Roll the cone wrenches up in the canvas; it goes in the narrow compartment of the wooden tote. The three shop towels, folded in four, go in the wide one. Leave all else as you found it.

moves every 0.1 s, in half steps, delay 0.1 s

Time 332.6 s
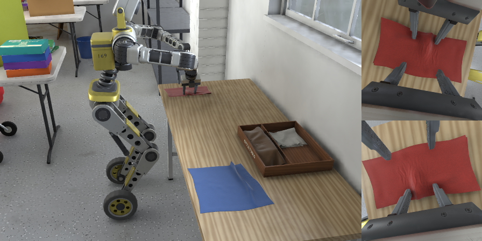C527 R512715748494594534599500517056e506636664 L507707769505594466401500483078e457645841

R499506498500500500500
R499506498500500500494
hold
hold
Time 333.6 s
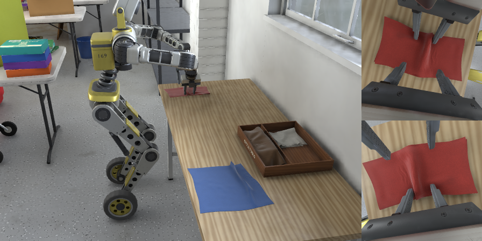C527 R512715748494594534599500517044e506636664 L507707769505594466401500483078e457645841

hold
hold
hold
R499506498498502501495
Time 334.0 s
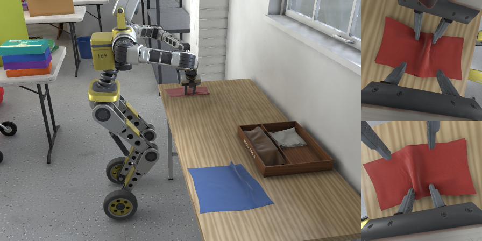C527 R512715748494594534599500517038e506636663 L507707769505594466401500483078e457645841

hold
hold
hold
R499506498500500500493
hold
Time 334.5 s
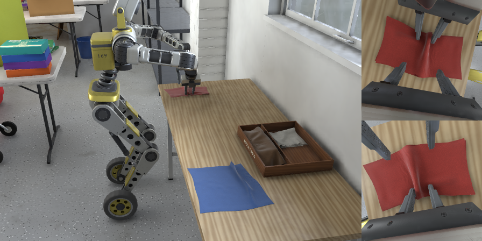C527 R512715748495594534599500516027e506636663 L507707769505594466401500483078e457645841

hold
hold
R499506498498500501495
hold
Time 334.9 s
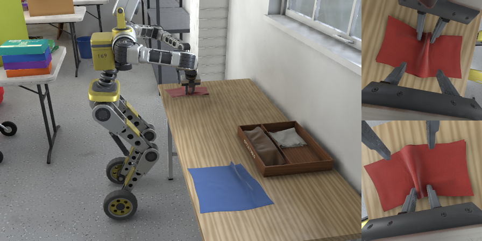C527 R512715748495594534599500516022e506636663 L507707769505594466401500483078e457645841

hold
hold
R502506499500500500493
hold
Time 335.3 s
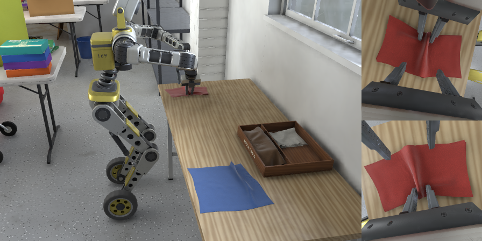C527 R512715748494594534599500517016e506636663 L507707769505594466401500483078e457645841

hold
hold
R501506497500500500494
hold
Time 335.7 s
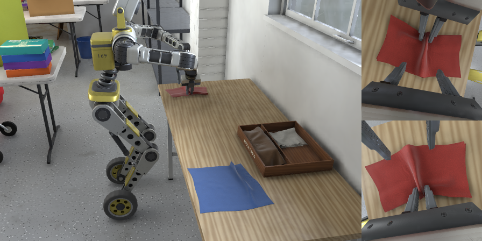C527 R512715748494594534599500517012e506636663 L507707769505594466401500483078e457645841

hold
hold
R501506497498500501495
hold
hold
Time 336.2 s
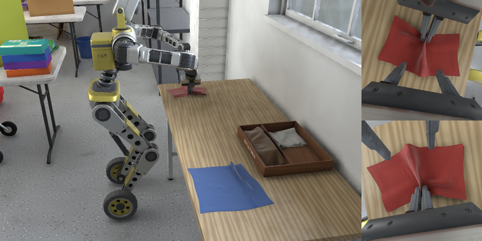C527 R512715748494594534599500517006e506636663 L507707769505594466401500483078e457645841

hold
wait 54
R499500498505500503500
R499494498511500503500
R499490498516500504500
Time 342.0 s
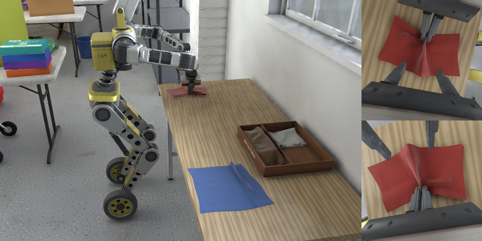C527 R512714748493592538599500517005e506637661 L508707769505594466401500483078e457645841

R499486498518500503500
R499486498518500503495
R500486500518500503500
R500484500518500503500
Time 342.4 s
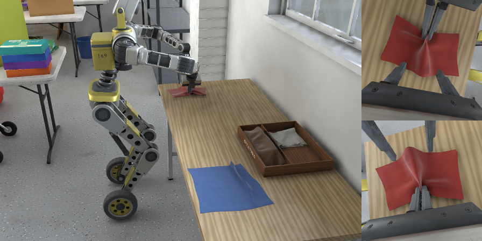C527 R512711748492587549599500517004e504639654 L508707769505594466401500483078e457645841

R500484500516500504500
R499486498516500504500
R500486500516500504500
R500492500511500501500
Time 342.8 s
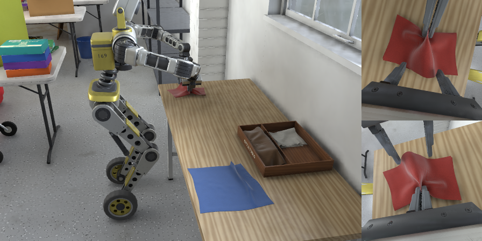C527 R512708748490580559599500517004e502642648 L508707769505594466401500483078e457645841

hold
hold
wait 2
L499508496
L498514492
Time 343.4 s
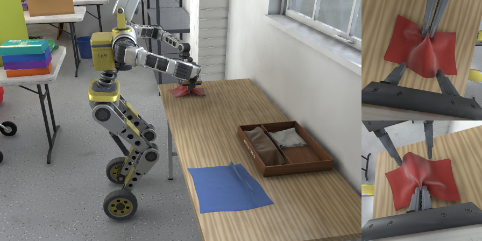C527 R512708748490579561599500517004e502642648 L508707769505594466401500483078e457645841

L497518490
L496516493500500500497
L498516492
L500516492499500498494e505502496
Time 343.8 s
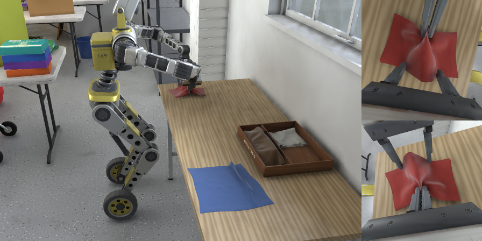C527 R512708748490579561599500517004e502642648 L507711767505594466401500483075e458647839

Re503492501 L500518492
L500516494500500500500
L499510496
hold
